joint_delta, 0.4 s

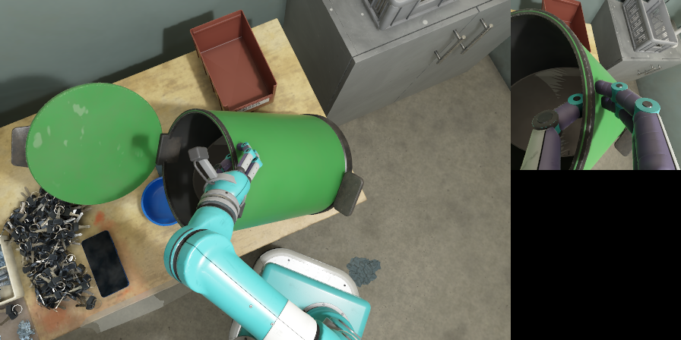R joints -71 6 71 -75 95 86, 335 318 396, 78 9 -62, 48 -72 50, 0, tips 0 -6 121, 10 5 121, -10 10 122. Torso joints 402. Camera 198 233 1041, 18 8 -98, 37 -93 0

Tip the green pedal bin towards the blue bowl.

R464534485466524518500t500523485i500496499m500477489
